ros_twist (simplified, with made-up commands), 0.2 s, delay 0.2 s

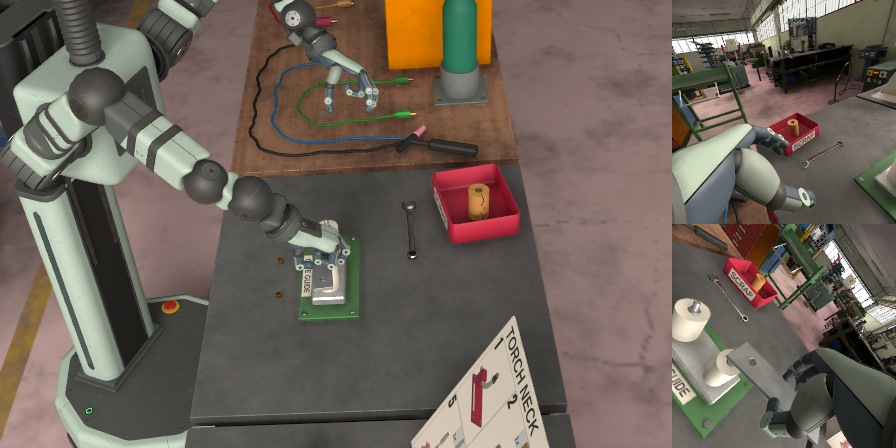R 633 -211 127, 0 1 -100, 87 50 1, 17, tips 14 18 91, 14 58 92, 5 38 52, -8 36 47. L 525 154 188, 22 -60 -77, -93 -36 1, 60, tips 13 -3 104, 20 -75 106, 5 -76 106, -9 -34 55. Base. Camera 1237 -1260 1247, -36 67 -65, 91 41 -8

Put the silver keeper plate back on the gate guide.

right_twist: {linear: {x: -0.060, y: 0.144, z: 0.000}, angular: {x: 0.00, y: 0.04, z: -0.17}}
right_gripper: {position: 0.002}
right_thumb: {thumb_x: 0.000, thumb_y: 0.000, thumb_z: 0.000}
right_index: {index_x: 0.000, index_y: 0.000, index_z: 0.000}
right_middle: {middle_x: 0.000, middle_y: 0.000, middle_z: 0.000}
right_ring: {ring_x: 0.000, ring_y: 0.000, ring_z: 0.000}
left_twist: {linear: {x: 0.000, y: 0.000, z: 0.000}, angular: {x: 0.00, y: 0.00, z: 0.00}}
left_gripper: {position: 0.060}
left_thumb: {thumb_x: 0.000, thumb_y: 0.000, thumb_z: 0.000}
left_index: {index_x: 0.000, index_y: 0.000, index_z: 0.000}
left_middle: {middle_x: 0.000, middle_y: 0.000, middle_z: 0.000}
left_ring: {ring_x: 0.000, ring_y: 0.000, ring_z: 0.000}
cmd_vel: {linear: {x: 0.000, y: 0.000}, angular: {z: 0.00}}
